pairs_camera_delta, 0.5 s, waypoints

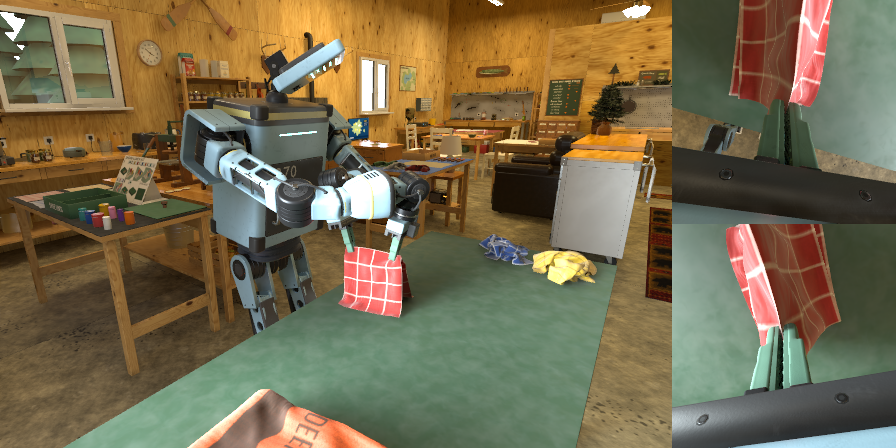R 164 89 1126, -18 90 40, 52 -26 81, 3. L 47 71 1189, 26 96 13, -53 25 -81, 3. Base. Camera 1374, -2 -96 -29

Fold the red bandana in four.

R: position x=-2 y=-54 z=-17 rotation rx=+0.1 ry=+0.0 rz=+0.2 grip=-1 | L: position x=-1 y=-54 z=-15 rotation rx=+0.2 ry=-0.1 rz=+0.2 grip=-1 | base forward=+0 left=+0 turn_left=+0.0
